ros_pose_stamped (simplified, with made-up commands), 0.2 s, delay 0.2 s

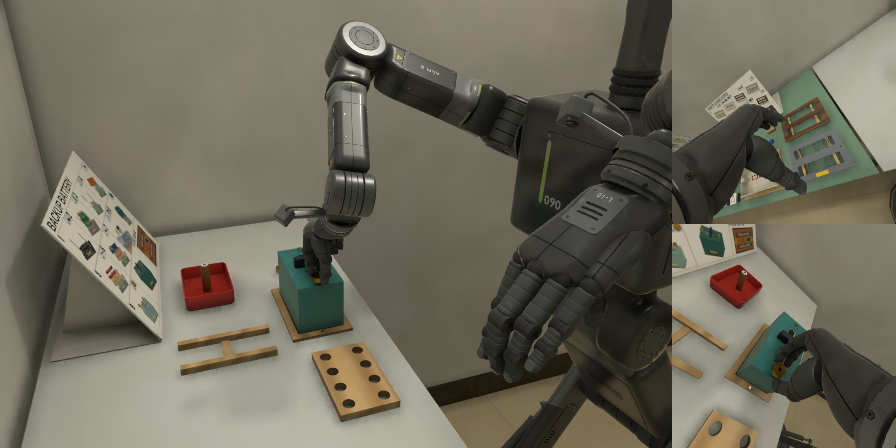R 412 -239 124, -1 0 -100, -5 -100 0, 27, tips 14 26 125, 23 68 126, 6 67 125, -10 42 57, -22 41 51. L 418 283 339, 0 0 -100, -100 0 0, 96, tips 15 12 123, 21 -106 124, 4 -106 125, -13 -107 122, -28 -104 102. Base. Camera 751 561 627, -38 -82 -42, -91 42 0
right_pose: {position: {x: 0.4122, y: -0.2391, z: 0.1240}, orientation: {x: 1.000, y: -0.027, z: -0.004, w: 0.002}}
right_gripper: {position: 0.0265}
right_thumb: {thumb_x: 0.0143, thumb_y: 0.0259, thumb_z: 0.1247}
right_index: {index_x: 0.0234, index_y: 0.0682, index_z: 0.1257}
right_middle: {middle_x: 0.0057, middle_y: 0.0666, middle_z: 0.1250}
right_ring: {ring_x: -0.0103, ring_y: 0.0420, ring_z: 0.0567}
right_little: {little_x: -0.0221, little_y: 0.0410, little_z: 0.0510}
left_pose: {position: {x: 0.4184, y: 0.2833, z: 0.3387}, orientation: {x: 0.707, y: -0.707, z: -0.001, w: 0.001}}
left_gripper: {position: 0.0960}
left_thumb: {thumb_x: 0.0150, thumb_y: 0.0120, thumb_z: 0.1231}
left_index: {index_x: 0.0211, index_y: -0.1057, index_z: 0.1242}
left_middle: {middle_x: 0.0040, middle_y: -0.1062, middle_z: 0.1253}
left_ring: {ring_x: -0.0125, ring_y: -0.1069, ring_z: 0.1215}
left_little: {little_x: -0.0281, little_y: -0.1044, little_z: 0.1022}
base: {forward: 0.0000, left: 0.0000, turn_left: 0.000}

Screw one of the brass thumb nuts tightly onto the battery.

right_pose: {position: {x: 0.4127, y: -0.2406, z: 0.1238}, orientation: {x: 0.911, y: 0.412, z: -0.002, w: 0.000}}
right_gripper: {position: 0.0333}
right_thumb: {thumb_x: 0.0153, thumb_y: 0.0227, thumb_z: 0.1247}
right_index: {index_x: 0.0235, index_y: 0.0711, index_z: 0.1253}
right_middle: {middle_x: 0.0057, middle_y: 0.0702, middle_z: 0.1250}
right_ring: {ring_x: -0.0103, ring_y: 0.0405, ring_z: 0.0645}
right_little: {little_x: -0.0207, little_y: 0.0394, little_z: 0.0583}
left_pose: {position: {x: 0.4184, y: 0.2825, z: 0.3394}, orientation: {x: 0.707, y: -0.707, z: -0.001, w: 0.000}}
base: {forward: 0.0000, left: 0.0001, turn_left: 0.000}
